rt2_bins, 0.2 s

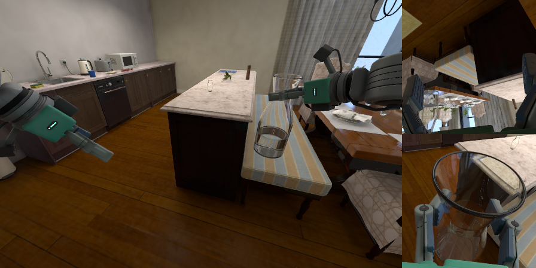R 577 -232 280, 81 47 -34, 50 -86 0, 54. L 439 252 193, 41 -34 -85, 64 77 0, 116. Base. Head 0 30. Camera 134 -1 407, 86 0 -50, 0 -100 0

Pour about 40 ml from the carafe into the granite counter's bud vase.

0 128 128 128 128 128 128 158 128 128 128 128 128 128 0 160 170 120 128 128
